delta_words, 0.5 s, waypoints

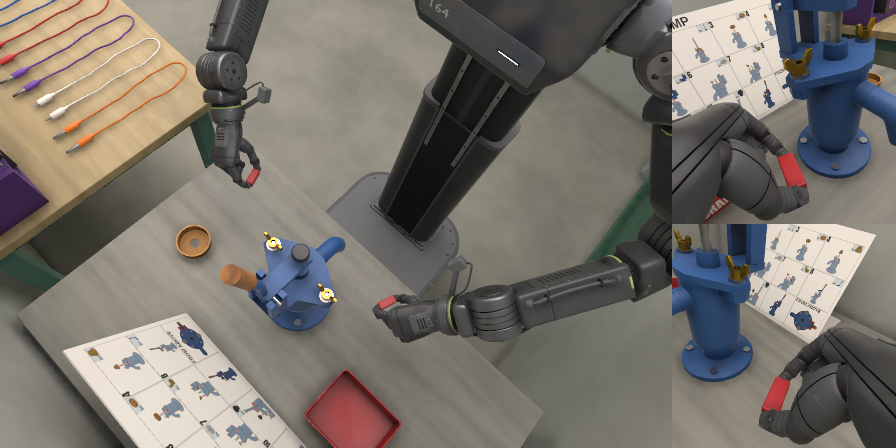R -94 791 424, 46 87 -21, -41 0 -91, 17, tips 12 19 104, 13 59 105, 5 38 53, -9 35 47, -18 35 43. L 168 790 174, -23 86 44, 88 0 47, 17, tips 12 -19 104, 12 -59 105, 5 -38 53, -9 -36 47, -18 -35 43. Base. Camera 962, 9 92 38, 100 -9 0

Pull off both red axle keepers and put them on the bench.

R right 6 down 110 away 81 ccw 14 close 15t504535485i505466484m500500500r500500500l500500500 L right 53 down 113 away 41 cw 14 close 15t503465485i507535483r500500500l500500500 B500500500
